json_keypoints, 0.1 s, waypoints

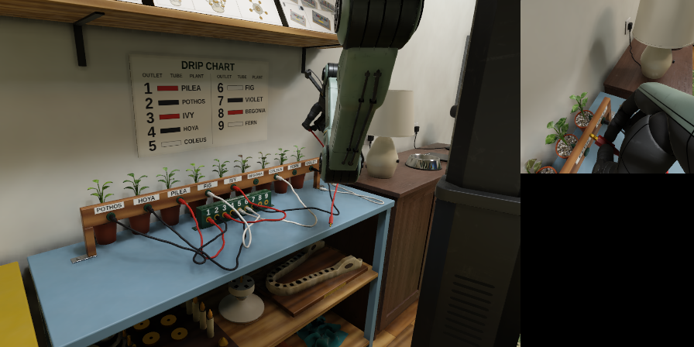R 469 -537 1075, 57 12 -81, -10 -97 -22, 0, tips 24 42 129, 25 67 131, 8 54 76, -13 52 68. Base. Camera -109 573 1263, 56 -78 -28, -81 -59 1
{"arm": {"points": [400.8, -551.3, 1173.0, 470.1, -526.8, 1077.6, 468.1, -546.3, 1073.3], "thumb": [24.2, 42.2, 129.0], "index": [24.7, 67.2, 131.3], "middle": [8.2, 54.2, 75.7], "ring": [-13.4, 51.7, 67.6]}, "base": [0.0, 0.0, 0.000]}

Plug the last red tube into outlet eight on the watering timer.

{"arm": {"points": [398.8, -549.4, 1159.6, 466.3, -530.5, 1061.7, 462.7, -549.7, 1057.5], "thumb": [27.2, 56.2, 121.0], "index": [26.7, 55.2, 124.3], "middle": [8.2, 54.2, 74.7], "ring": [-13.4, 51.2, 66.7]}, "base": [0.1, 0.0, 0.000]}
